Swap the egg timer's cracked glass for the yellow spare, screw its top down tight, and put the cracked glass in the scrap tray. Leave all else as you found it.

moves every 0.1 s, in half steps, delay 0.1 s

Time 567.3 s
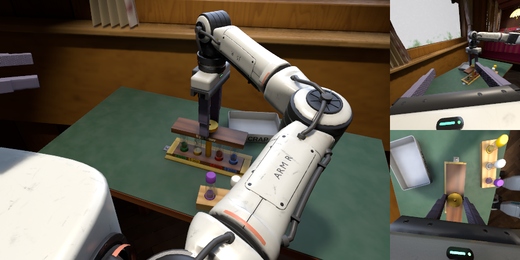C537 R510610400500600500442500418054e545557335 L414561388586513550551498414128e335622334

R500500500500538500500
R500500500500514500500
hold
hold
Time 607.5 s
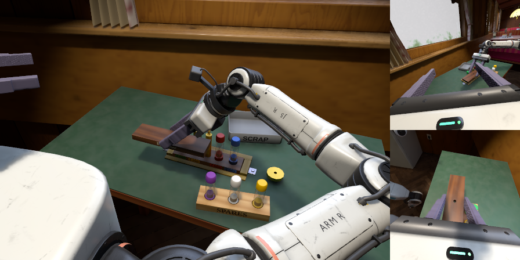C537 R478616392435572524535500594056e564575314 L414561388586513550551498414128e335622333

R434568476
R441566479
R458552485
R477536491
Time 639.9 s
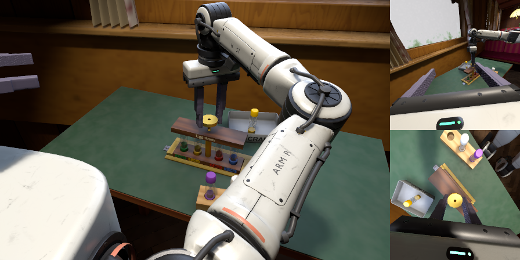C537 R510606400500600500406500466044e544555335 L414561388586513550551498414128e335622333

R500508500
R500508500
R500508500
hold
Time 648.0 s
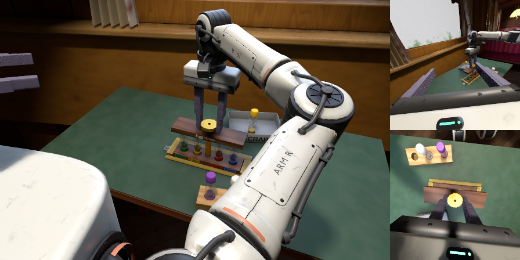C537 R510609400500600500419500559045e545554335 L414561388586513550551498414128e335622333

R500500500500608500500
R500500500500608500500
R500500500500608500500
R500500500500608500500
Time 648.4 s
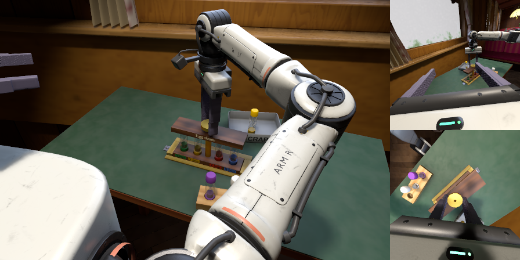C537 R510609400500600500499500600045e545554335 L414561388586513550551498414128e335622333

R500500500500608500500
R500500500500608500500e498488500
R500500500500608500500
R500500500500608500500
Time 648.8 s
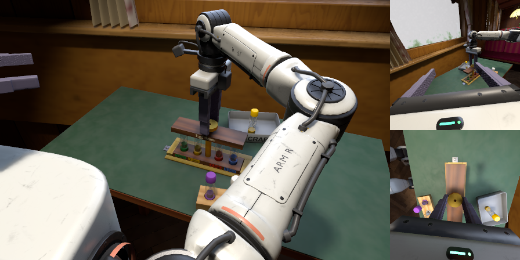C537 R510609400500600500566500575045e545552334 L414561388586513550551498414128e335622333

R500500500500608500500
R500500500500608500500
R500500500500608500500
R500500500500608500500
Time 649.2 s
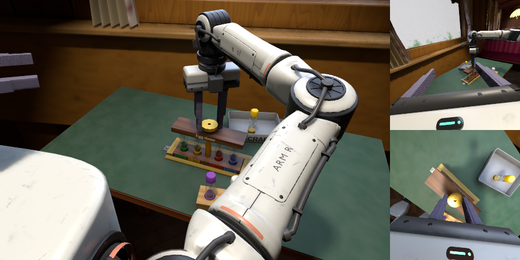C537 R510609400500600500600500502045e544551334 L414561388586513550551498414128e335622333

R500500500500608502500e498490500
R500500500500610502500
R500500500500610500500
R500500500500608500500
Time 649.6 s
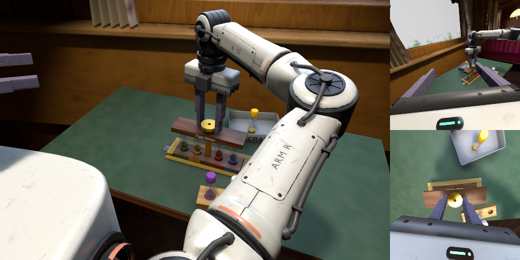C537 R510609400500600500561500420045e544550334 L414561388586513550551498414128e335622333

R500500500500608500500
R500500500500608500500
R500500500500608500500
R500500500500608500500e499486496
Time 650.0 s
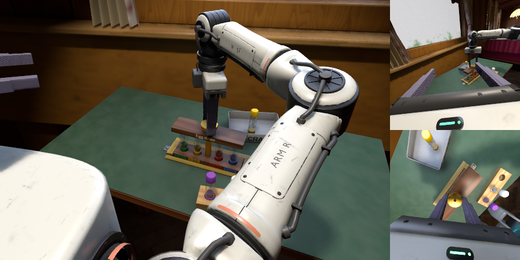C537 R510609400500600500492500400045e544548334 L414561388586513550551498414128e335622333

R500500500500604500500
R500500500500586500500
R500500500500566500510
R500500500500538500500
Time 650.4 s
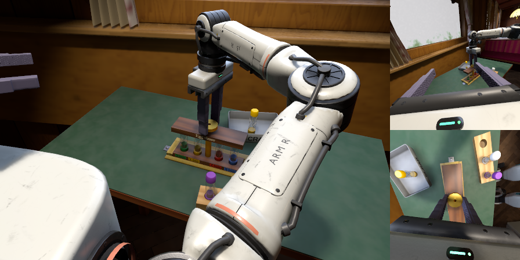C537 R510609400500600500433500426045e543546333 L414561388586513550551498414128e335622333

hold
R500500500500482500500
R500500500500452500500
R500500500500424500500
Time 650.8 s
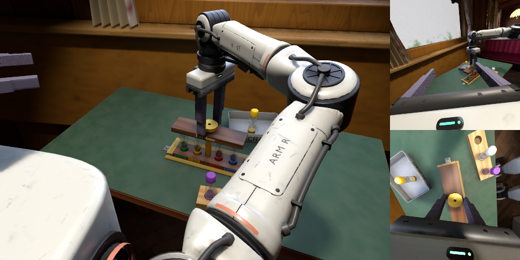C537 R510609400500600500442500419055e543547333 L414561388586513550551498414128e335622333

R500500500500402500500
R500502500500394500500
R500500500502392500500
R500500500502392500500
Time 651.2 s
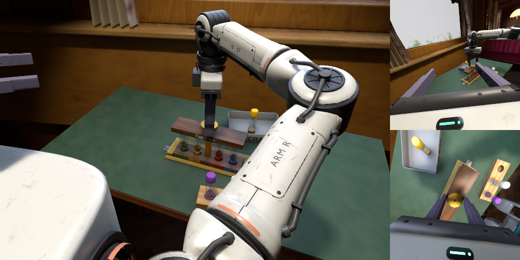C537 R510609400500600500516500401055e544549334 L414561388586513550551498414128e335622333

R500500500500392500500
R500500500500392500500
R500500500500392500500e500500500
R502500500500392500500
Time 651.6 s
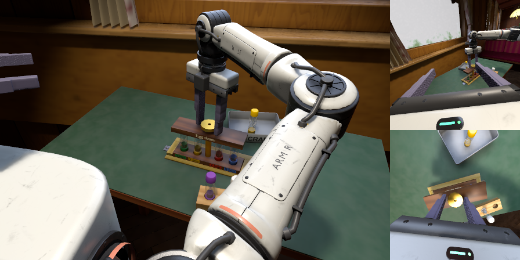C537 R510610400500600500584500446055e544550334 L414561388586513550551498414128e335622333

R500500500500392500500
R500502500500392500500
R500500500500392500500
R500500500500392500500
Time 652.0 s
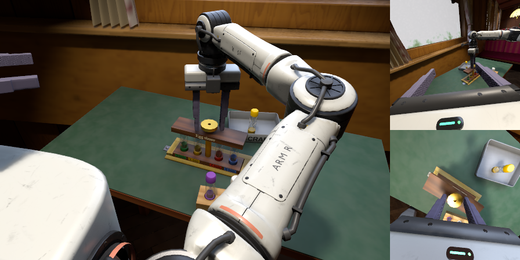C537 R510610400500600500594500535055e544552334 L414561388586513550551498414128e335622333

R500500500500392500500
R500500500500392500500
R500500500500392500500
R498500500500392500500
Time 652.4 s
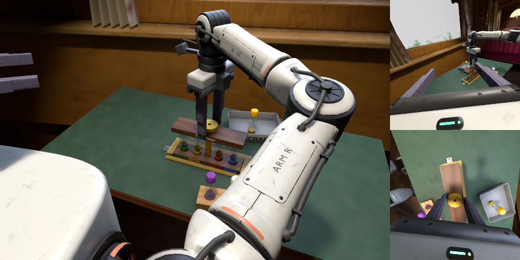C537 R510610400500600500546500589055e544553335 L414561388586513550551498414128e335622333

R500500500500392500500
R500500500500392500500e500498498
R500500500500394500500
R500500500500394500500
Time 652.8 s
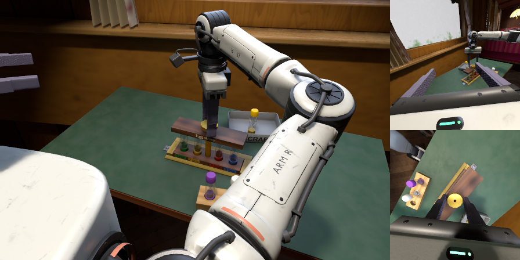C537 R510610400500600500457500590055e544554335 L414561388586513550551498414128e335622333

R502500500500392500500
R502500500500392500500
R500500500500392500500
R500500500500392500500
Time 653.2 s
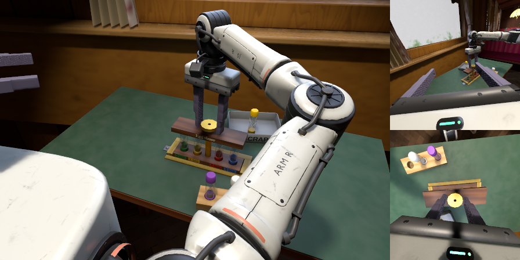C537 R510610400500600500408500538055e545555335 L414561388586513550551498414128e335622333

R500500500500396500500
R500500500500412500500
R500500500500434498477
R500500500500462498500
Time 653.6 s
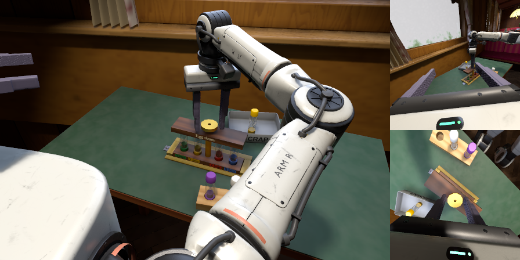C537 R510610400500600500404500473055e545556335 L414561388586513550551498414128e335622333

R498500500500486500500
hold
hold
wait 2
R500500500500522500500
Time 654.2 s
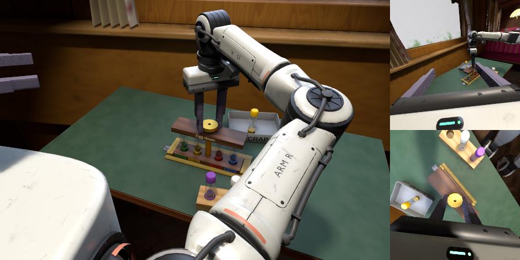C537 R510609400500600500405500469044e545556335 L414561388586513550551498414128e335622333

R500500500500550500500
R500500500500576500500e498490502
R500500500500596500500
R500500500500606500500
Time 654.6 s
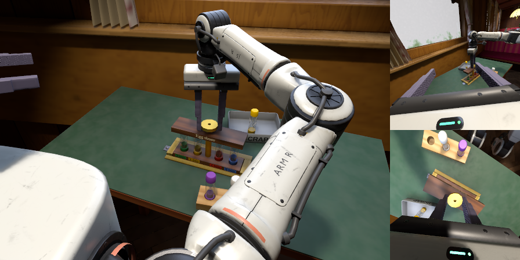C537 R510610400501600500402500521044e545555335 L414561388586513550551498414128e335622333

R500500500500608500500
R500500500500608500500
R500500500500608500500
R500500500500608500500
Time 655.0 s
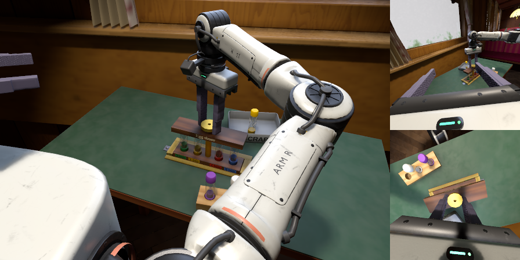C537 R510610400501600500449500586044e544555335 L414561388586513550551498414128e335622333

R500500500500608500500e501492496
R500500500500608500500
R500500500500608500500
R500500500500608500500
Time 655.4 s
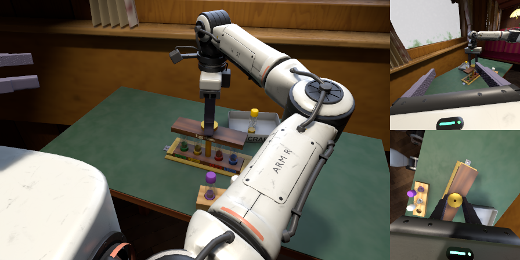C537 R510610400500600499529500596044e544553335 L414561388586513550551498414128e335622333

R500500500500608500500
R500500500500608500500
R500500500500608500500
R500500500500608500500e501488496
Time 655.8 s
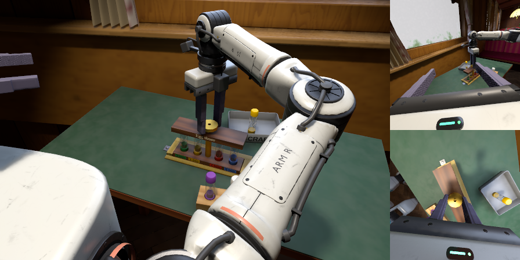C537 R510610400500600499590500543044e544553334 L414561388586513550551498414128e335622333

R500500500500608500500
R500500500500608500500
R500500500500608500500
R500500500500608500500
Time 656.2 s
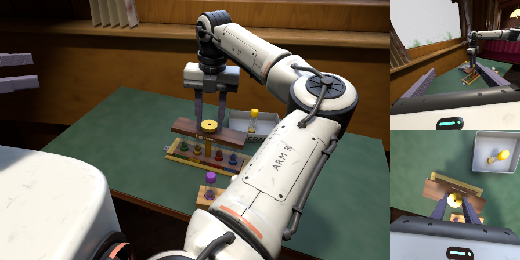C537 R510610400499600500593500462044e544551334 L414561388586513550551498414128e335622333

R500502500500608500500
R500502500500608500500
R500502500500608500500
R500502500500608500500e496486499
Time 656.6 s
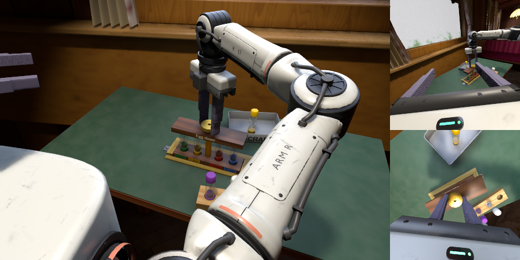C537 R510610400500600500534500406044e544550334 L414561388586513550551498414128e335622333

R500502500500608500500
R500502500500608500500
R500502500498604500500
R500502500498586500500
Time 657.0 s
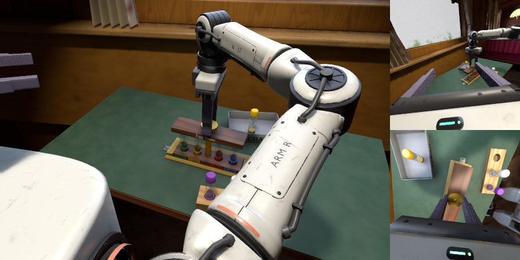C537 R510610400500600500455500411044e544547333 L414561388586513550551498414128e335622333

R500500500500566500511
R500500500500538500500
hold
R500500500500482500500
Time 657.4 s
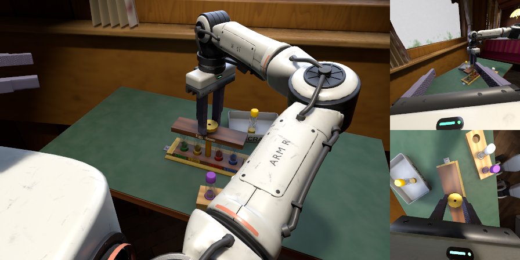C537 R510610400500600500429500429055e544547333 L414561388586513550551498414128e335622333

R500500500500452500500
R500500500500424500500
R500500500500402500500
R500500500500394500500
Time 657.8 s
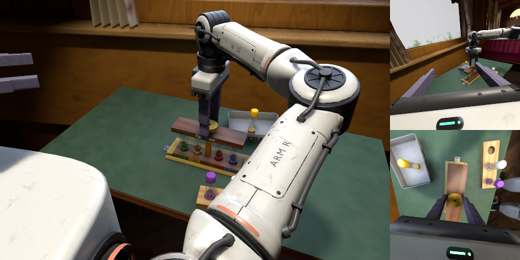C537 R510610400500600500476500403055e544548333 L414561388586513550551498414128e335622333

R500500500500392500500
R500500500500392500500
R500500500500392500500
R500500500500392500500e500500500
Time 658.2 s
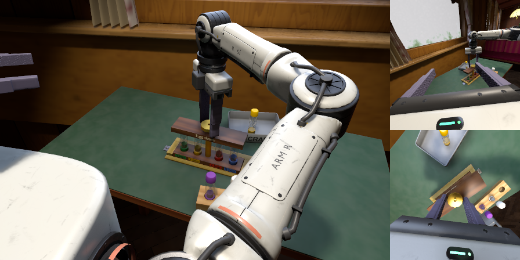C537 R510610400500600500556500417055e544550334 L414561388586513550551498414128e335622333

R500500500500392500500
R500500500500392500500
R500500500500392500500
R500500500500392500500
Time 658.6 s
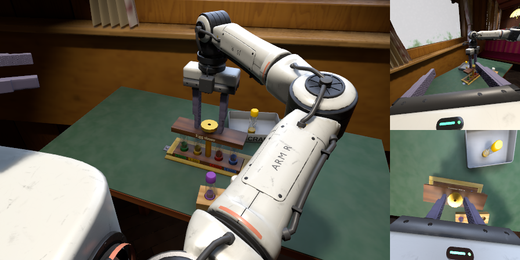C537 R510610400500600500599500485055e544551334 L414561388586513550551498414128e335622333

R500500500500392500500
R500500500500392500500
R500500500500392500500
R500500500500392500500
